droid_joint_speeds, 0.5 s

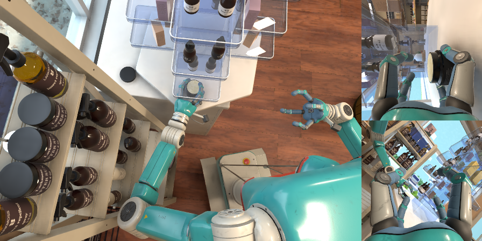R joints -7 9 -20 106 120 -61 -13, 311 -38 1016, 15 90 40, 97 -20 10, 84, tips 0 -49 123, 48 0 123, 0 48 123, -48 0 123. L joints 6 51 -39 100 -121 -14 -149, 487 262 916, 85 -52 -6, -41 -58 -70, 72, tips 0 55 123, 31 0 123, 0 -31 123, -50 0 124. Torso joints 523. Camera 173 369 1784, 21 -4 -98, -18 -98 0

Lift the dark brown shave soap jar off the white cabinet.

[0.00, 0.00, 0.00, 0.00, 0.00, 0.00, 0.00, 0.34, 0.000, 0.000, 0.000, 0.000, 0.000, 0.000, 0.000, 0.000, 0.000, 0.000, 0.000, 0.000, -0.11, 0.07, 0.07, 0.07, 0.02, -0.03, 0.00, 0.27, 0.001, 0.016, -0.001, 0.018, 0.000, 0.000, 0.000, -0.019, 0.000, -0.026, 0.001, 0.001, 0.000]
